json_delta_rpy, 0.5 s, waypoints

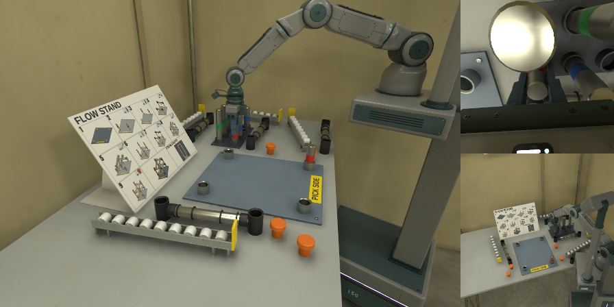R 562 398 816, 0 -1 -100, 36 -93 1, 27. Base. Camera -102 1253 1227, 57 -70 -43, -78 -63 0

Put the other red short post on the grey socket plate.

{"arm": {"position": {"x": -2.0, "y": 1.6, "z": 21.9}, "rotation": {"roll": 0.0, "pitch": 0.0, "yaw": 0.2}, "grip": 0.16}}
